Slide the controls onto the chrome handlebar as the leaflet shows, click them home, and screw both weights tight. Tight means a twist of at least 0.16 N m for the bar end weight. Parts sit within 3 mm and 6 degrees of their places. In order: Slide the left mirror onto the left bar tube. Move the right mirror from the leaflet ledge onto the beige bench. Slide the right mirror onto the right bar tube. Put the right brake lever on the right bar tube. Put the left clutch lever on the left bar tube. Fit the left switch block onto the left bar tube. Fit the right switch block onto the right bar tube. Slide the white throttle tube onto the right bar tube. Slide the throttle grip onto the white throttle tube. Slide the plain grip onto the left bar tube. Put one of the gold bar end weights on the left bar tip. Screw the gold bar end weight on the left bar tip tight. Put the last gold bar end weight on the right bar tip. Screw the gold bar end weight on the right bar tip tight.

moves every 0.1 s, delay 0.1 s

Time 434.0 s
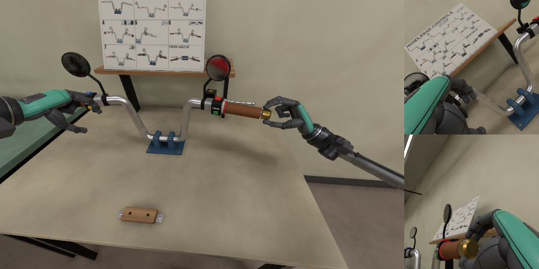C541 R558562350404515525499413549032t515521625i524568625m505568625r490542556l478542551e620560250 L421558337518588544466547419051t515486625i524421626m506420625r490460566l479460560e376522217 E503534

R499500499554499481500t500494499i500507500m501508500r500498503
R499501498554499481500i500506500r500499506l501498505
R499501498554499481500t500499500r500499504l501499503
R500501498554499481500r500500503l501499506
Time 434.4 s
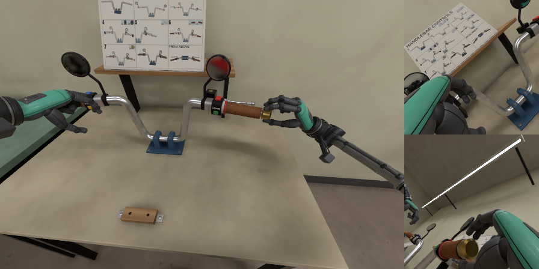C541 R558562349410517539470410470046t515515624i524576625m506577625r490540561l478540554e612563261 L421559337518588544466547419051t515486625i524421626m506420625r490460566l479460560e376522217 E503534

R500501498554499481500r500500502
R500502498554500481500r500500502l500499504
R499502499553500481500r500500502
R500502499553499481500r500500502e508487498
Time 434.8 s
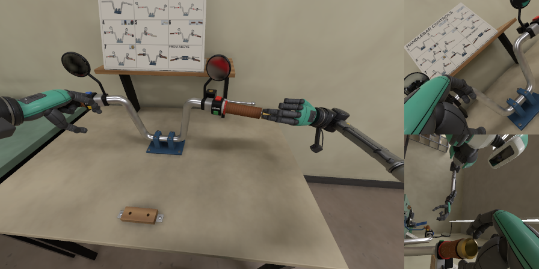C541 R558563349413509548453457423045t515516624i524576625m506577625r490540563l479539559e610560265 L421559337518588544466547419051t515486625i524421626m506420625r490460566l479460560e376522217 E503534

R500502500553499481500r500500502
R501503500554500481500
R501502500554500481500
R501501501553500481500
